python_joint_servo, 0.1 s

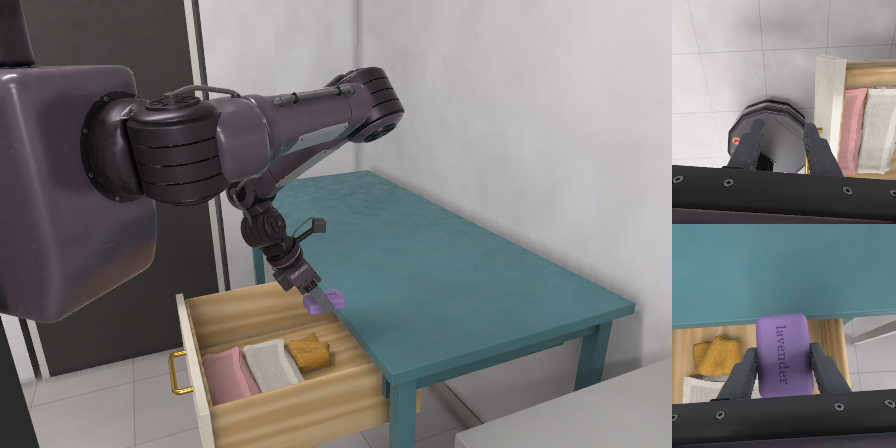R joints 97 28 -127 112 -78 -31 44, 452 -220 891, 36 -38 -85, -72 -69 0, 51. L joints 101 55 -117 112 -71 -1 0, 429 250 927, 0 0 -100, 58 -82 0, 40. Torso joints 777. Base. Camera -364 -570 1383, 88 34 -35, 35 -94 -3
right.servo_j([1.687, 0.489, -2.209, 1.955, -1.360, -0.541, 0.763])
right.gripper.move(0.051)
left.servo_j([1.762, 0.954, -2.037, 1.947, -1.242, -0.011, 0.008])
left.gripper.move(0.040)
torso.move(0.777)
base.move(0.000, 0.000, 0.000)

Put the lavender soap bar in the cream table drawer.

right.servo_j([1.687, 0.496, -2.211, 1.953, -1.352, -0.543, 0.751])
right.gripper.move(0.040)
left.servo_j([1.761, 0.943, -2.035, 1.942, -1.244, -0.009, 0.014])
base.move(-0.017, 0.035, -0.012)
